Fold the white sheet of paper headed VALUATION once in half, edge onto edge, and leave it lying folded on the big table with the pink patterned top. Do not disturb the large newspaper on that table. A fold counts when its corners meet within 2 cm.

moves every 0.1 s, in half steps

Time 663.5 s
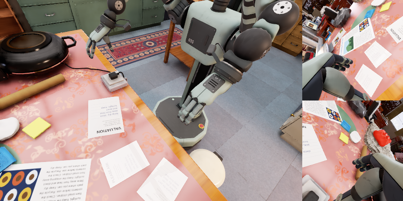C549 R452593399500600501419501442081t513490603i518589604m503590605r489590602e494516474 L535579316501600500581500558081t513510603i518411604m503411605r489410602e574502387

R502498501 L502498501
R502494501 L502494501
R502480501e500484497 L502480501e497484497
R503462500e500466497 L503464500e498466496
R504450501e500456497 L503450500e500456497
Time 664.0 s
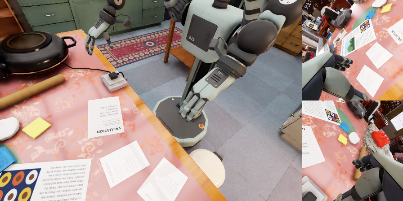C549 R452587399500600501419501442081t513490603i518589604m503590605r489590602e494512474 L535574316501600500581499558081t513510603i518411604m503411605r489410602e575499387

R503446503e501454498 L503446503e501456498
R502450501e500456497 L502450501e500456500
R502456501e498460496 L502456501e498458496
R503464500e495462496 L502464501e497460495
R502476501e494468495 L502476501e492466494
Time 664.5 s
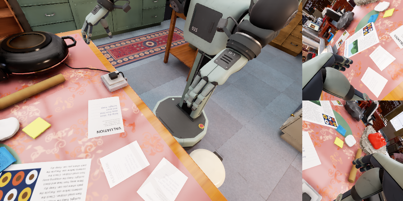C549 R453575399500600501419501442081t513490603i518589604m503590605r489590602e494500474 L535562316501600500581499558081t513510603i518411604m503411605r489410602e575487387

R502490501
hold
hold
hold
hold
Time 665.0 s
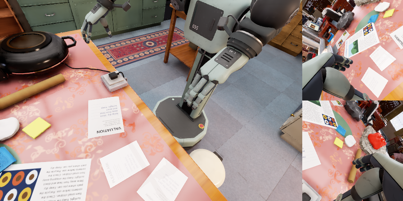C549 R452575399500600501419501442081t513490603i518589604m503590605r489590602e494498474 L535562316501600500581499558081t513510603i518411604m503411605r489410602e574485387

Lt503499501i500498499
L503498500t526483502i501492496m500494499r500498499
Lt547457492i503479488m500485496r499490496
Lt547434476i504472481m500471488r498483493
Lt519424462i504475480m500471486r496473483
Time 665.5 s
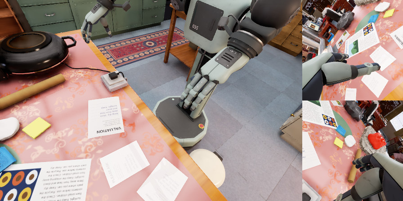C549 R452575399500600501419501442081t513490603i518589604m503590605r489590602e494498474 L535562316501600500581499558060t565462591i521390592m503389599r488397597e575485387

Lt492440466i502486487m500477485
Lm500488490
Lt486486492r499495494
Lt492494497i501497497
Rt503501501i500502499 Lt495497499r500498498
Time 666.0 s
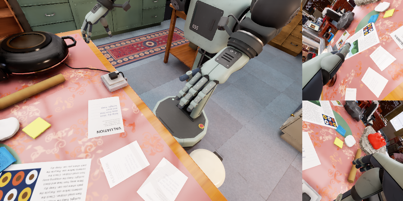C549 R452575399500600501419501442081t513490603i518589604m503590605r489590602e494498474 L535562316501600500581499558026t549414564i522381583m503372586r485379582e574485387

Rt526517502i501508496m500506499r500502499 Li501497496
Rt547543492i503521488m500515496r499510496 Lt498499500i500498497
Rt547566476i504528481m500529488r498517493 Lt499499499i500499499
Rt519576461i504525480m500529486r496527483 Li500501501
Rt493560466i502514487m500523485 Lt501500499
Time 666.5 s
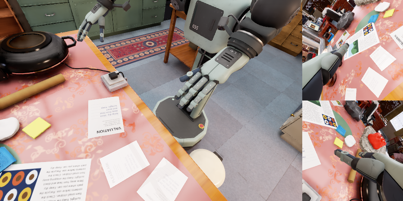C549 R452575399500600501419501442043t566562578i522615588m503621593r487613591e494498474 L535562316501600500581499558025t547413563i523379581m503372586r485378582e575485387

Rt483535479i501506494 Li500501501
Rt486515492i501503496m501505494r499506494 Lt499500500
Rt491506497i501503497 Lt499500500
R505498497 L497500500
R513500485499496502500t497502499 L486500498499502502500
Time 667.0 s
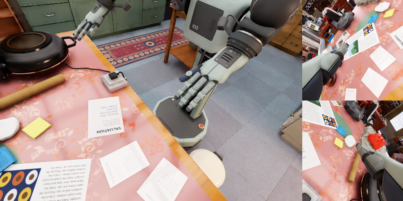C549 R453575398500600501419501441024t547587563i523619583m504628585r485622582e494498474 L534562316501600500581500558025t546413562i523380581m503372586r485378582e574485387

R516502474497494503500i500503496r500500499 L475502495497504503500
R520506470496492505500i500502497m500500501 L470506493498504506500
R521510468495492503500r500500499 L468512492498504506500
R522514467495492503500r500501500 L467520493498504506500
R522520467497492503500i500501498 L467526493496504505500
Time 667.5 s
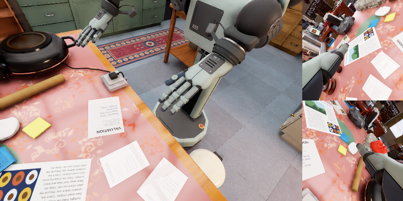C549 R458578390497600497423496436024t547587562i522619583m504628586r485623581e494499469 L525566314496600498583504555025t546413562i523380581m503372586r485378582e571487383

R522526467496490505500r500500501 L467534493496506505500
R521534465496490505500i500503497m500500499r500499501 L467542493498506506500
R521542465495490503500r500500499 L467550493498506506500e485518459
R521550468495490503500r500500499 L467560493495506506500e483522455
R521558471495490506500r500500499 L470568493495506506500e472532456
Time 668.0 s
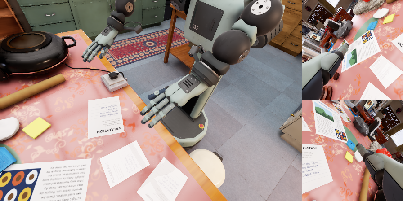C549 R463589381494600493430491429025t547587562i523622580m504628585r485622581e492503461 L516579312492600495586510550025t546413562i523380581m503372586r485378582e566492375

R519564474495490506500i500499500r500500501 L473578495498506506500
R516570474495490503500m500500501 L474584494498506506500
R515576476495490503500i500499501 L475592495495506506500
R514580480496490505500r500499500 L480596496495504506500
R514582483496490505500e477564468 L481602497498504506500
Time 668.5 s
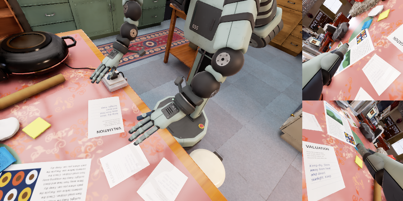C549 R467609374491599488437485423025t547587562i522621581m504628586r485621583e487514451 L509603310486599493588515545025t546413562i523380581m503372586r485378582e556505363

R513584485496490505500 L484604497498504506500
R509586486495492503500m500500499r500499500 L487604497496506505500
R507586488495492503500r500499500 L488602498496506505500
R508582491496492505500r500503497 L491598498496504505500
R508576494496492505500 L494592498496502505500
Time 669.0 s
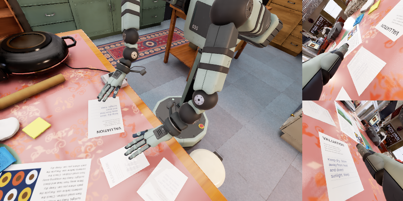C549 R469632370489598484444480420024t547587562i522620581m504628585r486619586e483531443 L505630309482598492589520541025t546413562i523380581m503372586r485378582e550526352

R505556497 L497570500497502503500
R503528500m500500501r500500499 L499534502
Rr500500499 L500506503
Rm499500500
Rr500499500
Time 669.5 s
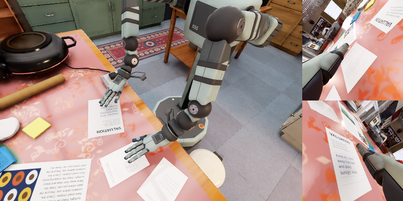C549 R469637370488598483445479419024t547587562i522620581m504628586r486619586e482538441 L504637310481598491589521540025t546413562i523380581m503372586r485378582e549535349

Rr500503496
Rm500501500
R502496501
Rr499503496
Rm501500500
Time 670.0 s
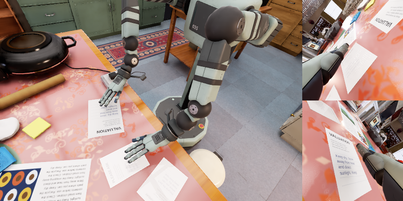C549 R469637369488598483445479419025t547587562i522620581m503629585r486619585e482538441 L504637310481598491589521540025t546413562i523380581m503372586r485378582e549534349

Rm500499500 L502496501
hold
R502502501 L502500501
R500522497m500499500 L500520503
R499546494m500499500 L497540503
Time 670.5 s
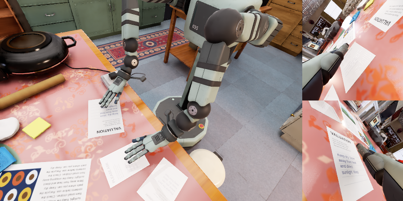C549 R469640369489598483445479419023t547587562i522620581m503625590r485619585e482539440 L504640310481598491589521540025t546413562i523380581m503372586r485378582e548536349

R499560492m500503496 L496552505
R498560490 L496552505
R499538494499498502500 L499532504
L500510503
Rm501499500r500502497
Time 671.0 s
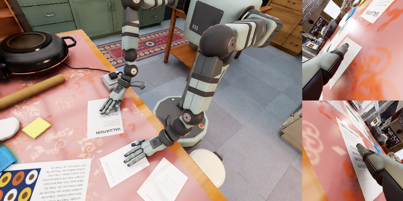C549 R469650367488598482446478419025t547587562i522620581m503628586r485620585e483549437 L503649310481598492589521540025t546413562i523380581m503372586r485378582e548544347

R503502503m501500500r501500499
Rm501500499
Rm501500499r500503495 L502500501
R503504503m501500498r500501498 L502502501
Rm501500498r500504493 L502504501
Rm501500498r500501496 L500504500
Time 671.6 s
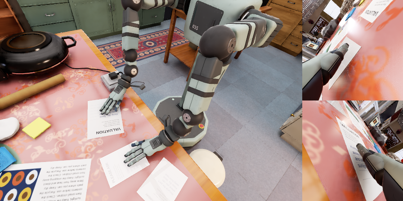C549 R469650367487597481446477419025t547587562i522620581m503629586r485621583e483549437 L503649310481598491589521540025t546413562i523380581m503371585r485378582e548545347

Rm501500497r500501495 L500506500m501500500
R502502501m501500496r500501498 L502504501
Rr500500501 Lm501501502r500499499
Rm500500499
Rm500500502r500499501 Lm500502503r500501500
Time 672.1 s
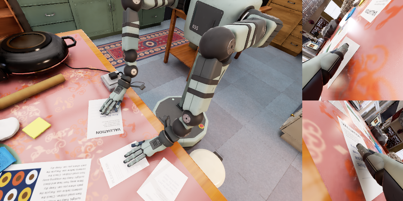C549 R469651367488598482446478419025t547587562i522621581m504630582r485622581e484550437 L503650310480598491589522540026t546413562i523379581m504369584r485377581e548546347

Rm499499504r500500501 Lm500503503r500500499
Lm500504504r500501500
R500502503i500499501m499498504 L502502501
Rr500499500 L502504501m500502502
R500504503 Lm500503503r500500501
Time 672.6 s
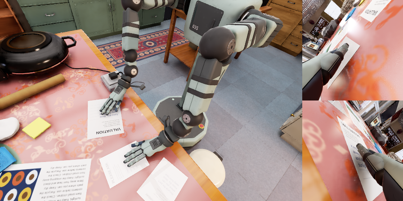C549 R469650367488598481446478419025t547587562i522620581m504630584r485622582e484550437 L503650310480598491589522540026t546413562i523379581m504370584r485378581e548546347

hold
Rm500497504r500499500
R502506501 L502504501
Lm500503504r499500500
Rm499498502r500499499 Li499501501r500501500
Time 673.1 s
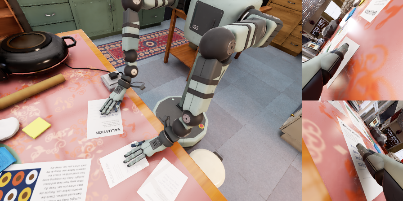C549 R469650367487597481446477419025t547587562i522620582m504630585r485621583e484550436 L503650310480597491589522540026t546413562i523379581m504370584r485378581e548546347

Rr500499499
Rr500499499 Lm501505506
R503506505m500496504r500499498 L503504503r500501501
R517506511504496498500 L514504511
R530506520504492498500m500495505r500501495 L531504523i500501501
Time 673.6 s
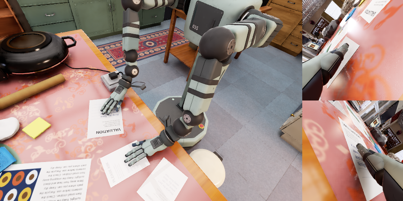C549 R470651368487597481447477418026t547587562i522621581m503631583r485621581e484550437 L504650311479597491589523540026t546413562i522379581m504370584r485378581e548546347

R553504531503486497500r500501497 L550504537503498497500
R569504539503482497500r500501499 L564504548503496497500
R577504545504480498500m501494507r500500502 L571504556501496496500i500502502
R578504544504478498500r500499503 L572504557501496496500m500506506r500501502
R578506544503478497500m501493507r500499503 L573504556503496497500
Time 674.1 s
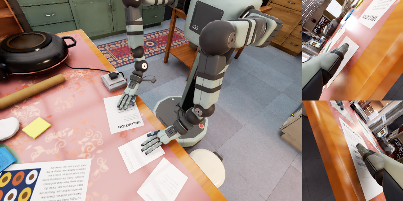C549 R488650377491597480461477411026t547587562i522621581m503630584r485622581e483546437 L520650323480597490587522543026t546413562i522380581m504370584r485378581e547543349

R576506543503480497500m501493508r500498503 L575506554i500502502m500506507
R563506537504482498500i501499501r500500501 L576506555503498497500i500502502m500507507
R548506527504486498500m502492508e503506497 L573506556503496497500
R530506517504492498500m502492509e500506500 L563506547r500501501
R512506510504496498500 L549506535503498497500m500507508
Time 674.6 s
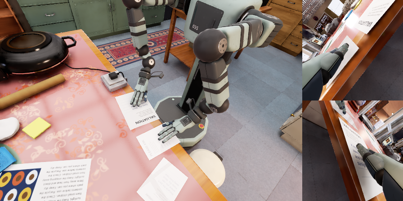C549 R499650384493597478470477407025t547587562i523621581m503630584r485622582e484546436 L537650335480597489586523546025t546413562i522380581m504370584r485378582e545549351

Ri501499501m502491509 L532506521
R505506504 Lm500508508
Rm502491510 Lm500508509
Ri500499501m502491510 Lm500509509r500501502
R502504504504496498500m502490510 L507502504
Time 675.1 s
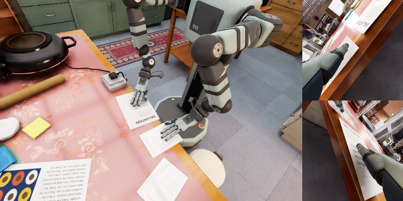C549 R499650384493597478471477407025t547587562i523620582m503630585r485622582e484546436 L539650337480597489586523546025t546413562i522380581m504370585r485378582e544554352

R496482505504488498500i499500501 L507480504i501501503
R490460509504478498500 L507456504m500509509e507452488
R499466523500478503500i499501500m502493506 L504458511501514496500i500500501r500499498e520456473
R513486534494484508500i500501499m500504496 L500476518501526496500i500499499m500497497e522476467
R524504540491490508500i500500499m499507493 L496490523501534498500i500499498m500493493e526488469
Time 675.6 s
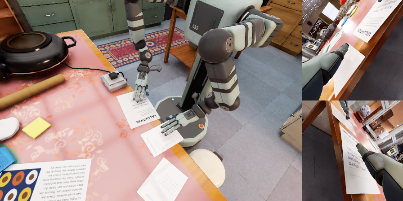C549 R500645389494597476486475404022t547587562i522621582m505623592r485622582e483541439 L539643339482598492591520536022t546413562i523380583m504377591r485379584e547547347

R522508539488492508500i500500499m498508493 L492494522501534498500i500498497e520486475
R526512547488488508500 L488494521501534498500i500499498m500496496r500498498e519478480
R532518558488482508500m499502498 L488494521500534497500e514474486
R536520563487480510500e479584553 L488494521500536497500e509476492
R534522559485480508500m500501499e480582574 L485494521500534497500r500498498e509474495
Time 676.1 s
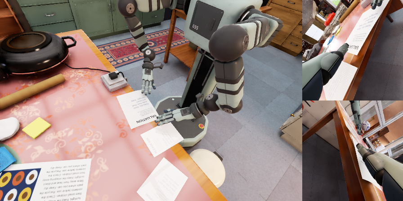C549 R508649402491593464501464407025t547587562i522620581m503629586r485622582e478558448 L535642345482598499598518505024t546413562i522382584m504371586r485378582e552542342

R524542549487484510500m500500499e486584582 L483496520500534497500e511476496
R510558532490488509500e497580573 L480494517500534497500e507476498
R491558511492492506500m500499500e505560551 L479494516500534497500e498480509
R475546490493496502500e506534521 L477494518503534497500
R462524474e503504497 L476494519500534497500
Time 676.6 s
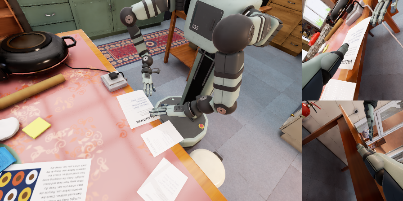C549 R506662405490589456510456411024t547587562i522620581m503628585r485622582e477576464 L530641350486599504595515474024t546413562i522382584m504371586r485378582e553537343

R456506469 L475496521500532497500
R468496476 L478514523500522500500
R489496491 L484536528500508500500
R498496499 L493546520
R500496500 L498540509
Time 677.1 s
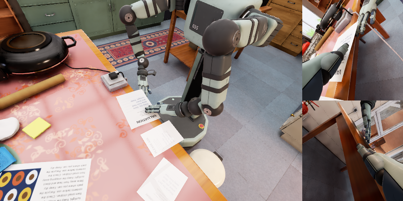C549 R501661401490589455510456411024t547587562i522620581m503628585r487621583e476573462 L525647356487599506591514462025t546413562i522381583m504371585r485378582e549541347

R500480500 L502524501
R501460498r497501499 Li500499499
R500454500 L503508500i500499498m500503504r500499499
R498462499500502497500 Lm500504505
R492478491499510494500 Li500500499m500505506
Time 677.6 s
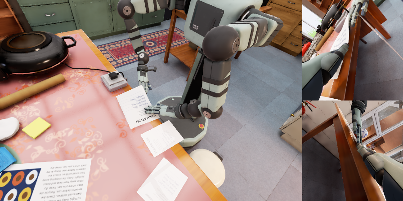C549 R500653401490589455508456411024t547587562i522620581m503628585r484622582e474566462 L525649356485599506591516462028t546413562i523378579m504368581r485376580e549545345

R484490482499518494500r501500500 Lm500506507r500501500
R487498484501516496500 Li500500499m500507508
R495498493 Li500501499m500508508r500501501
Li500501499m500508509r500501502
Li500500498m500509509
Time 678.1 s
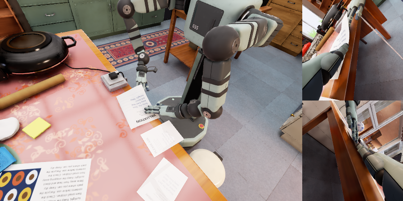C549 R498652398489589457499456410024t547587562i522620581m503628585r485622582e474565462 L525649356485599506591517462027t546413562i522378580m503369582r485377581e549545345

Li500499497m500509510
Li501499496m501509510r500501501
Li501498494m501510511r500501500
R503502500 Li500499497
Li500501502m500511512r500502501
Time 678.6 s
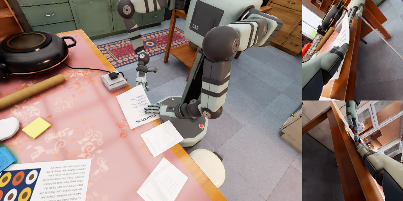C549 R498652398489589457500456410024t547587562i522620581m503628585r485622582e474565462 L525649356484599506591517462027t546413562i523377576m504369583r485378581e549545345

Li499502505m500512512
Lm500512513r500501502
Lm500513513r500502502
R495500493500504500500 Li500501501r500501502
R484500482498514499500
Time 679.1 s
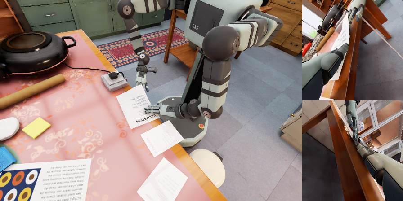C549 R497653397488589457497456410024t547587562i522620581m503628585r485622582e475566462 L524649356484599506591517462026t546413562i522379581m504370584r485379582e549545345

R477498471500522497500 Lm501513513
R479496469502526494500 Lm501514513
R483494473502522494500
Lm500514514
Lm500514514
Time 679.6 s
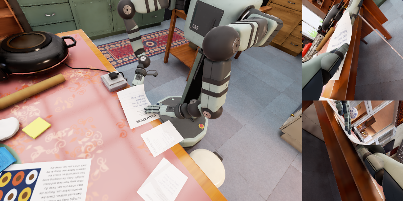C549 R493652392484590460481458411024t547587562i522620581m503628585r485622582e475565459 L524649356484598506591517462026t546413562i522379581m504370584r485379582e549545345

Lm500515514
Lm500514513
R500496500
R498478496509498495500 Lm500515514r500500499
R496452492519496490500
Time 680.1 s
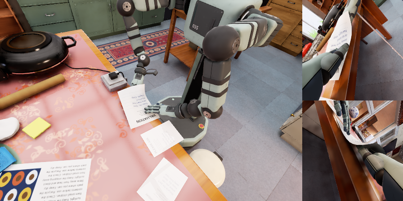C549 R492649391487592464481462409024t547587562i522620581m503628585r485622582e475562459 L524648356484598506591517462025t546413562i522379581m504370585r485379583e549545345

R498436483523492485500 Lr500499499
R503436474523488485500 Lm501516514
R505444463522484489500
R504454454522484495500
R503466446520482498500
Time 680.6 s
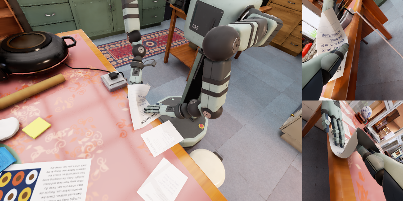C549 R493636384498598482491482402025t547586563i522620581m504628585r485622582e478535452 L524648356483598506591518463026t546413562i522379581m501369583r485378582e549544345

R502480442520480498500e528470453 Lm503517516
R501496446517478498500m500500501 Lm504518516
R496508458516480500500 Lm504516514
R494520469513484500500 Lm504517515
R492526478510490500500 Lm505517515
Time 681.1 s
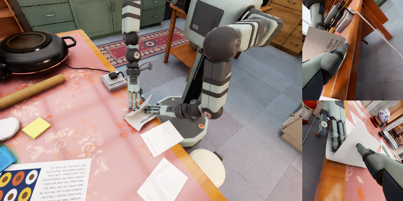C549 R492637372500600496508496400025t547587562i522620581m504629586r485622582e484532441 L524648355483598506591518463025t546413562i522379581m502371585r485378582e550544345

R494530485506494499500
R498532490m500500499
R501528496 Lm505517515
R501520498
R500510500 Lm506517515
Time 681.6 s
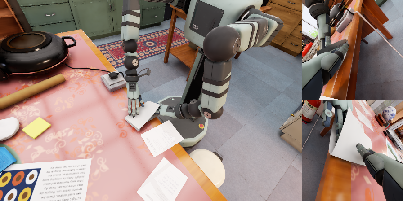C549 R491644370501600498509498400025t547587562i522620581m504628585r485622582e485538437 L524648355483598506591518463025t546413562i522379581m502371586r485378582e550544345

R500504503
hold
hold
hold
Lm506517514
hold
R500498503
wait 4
R500502500
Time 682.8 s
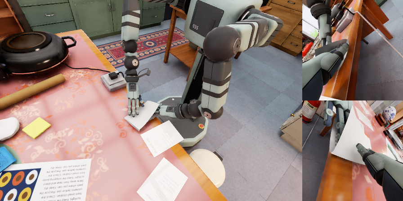C549 R491644370501600498509498400025t547587562i522620581m504629585r485622582e484539437 L524648355483598506591518463025t546413562i522379581m504372586r485378582e550544345

R500506500 Lm505516514
R502506501
R500506503
R500506503502500501500m500500501
hold
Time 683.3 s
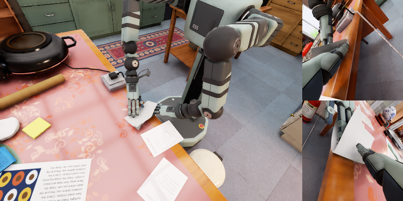C549 R491645371500600498509498400026t547587562i522621580m504630584r485622582e484540437 L524648355483598506591518463025t546413562i522379581m504371586r485378582e550544345

R500504500
Ri500499502m500498502
Rm500498502 Lm505516514
hold
Rm500498503
Li500501501
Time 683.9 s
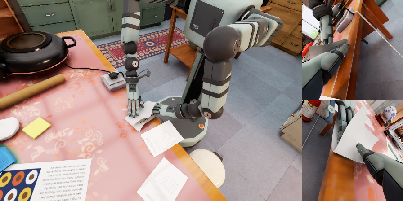C549 R491646370500600497509497400026t547587562i522621581m504630585r485622582e484540437 L524648355483598506591518463025t546413562i522379581m504371586r485378582e550545345

hold
Ri500498502
R502504501
R502506501
hold
hold
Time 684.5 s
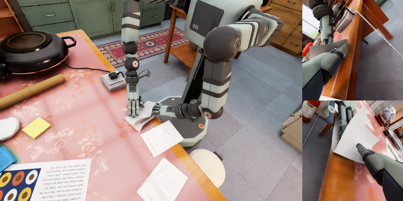C549 R491646370500600497509497400025t547587562i522621581m504629585r485622582e484540437 L524648355483598506591518463025t546413562i522379581m504371586r485378582e550545345

Rm499497502
Li500501501m504516514
Rm499497503 L509498502
R500504503i501498502 L512484502
L523482506m504515513
